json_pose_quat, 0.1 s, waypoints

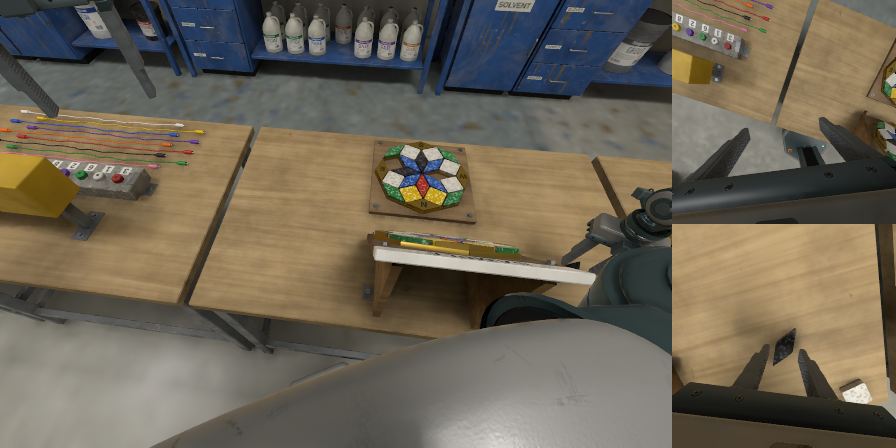R 201 -722 52, 0 0 -100, -78 -62 0, 53. L 621 174 469, 0 0 -100, 0 -100 0, 128. Base. Head -20 57. Camera 120 -26 734, 51 -19 -84, -34 -94 0
{"right": {"position": [0.201, -0.722, 0.052], "rotation": [0.001, -0.901, 0.433, -0.001], "gripper": 0.053}, "left": {"position": [0.621, 0.174, 0.469], "rotation": [0.001, -1.000, 0.000, 0.001], "gripper": 0.128}, "base": [0.000, 0.000, 0.000], "head": [-0.349, 0.994]}

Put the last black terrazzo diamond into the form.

{"right": {"position": [0.201, -0.722, 0.046], "rotation": [0.003, -0.903, 0.430, -0.001]}, "left": {"position": [0.622, 0.174, 0.469]}, "head": [-0.348, 0.993]}
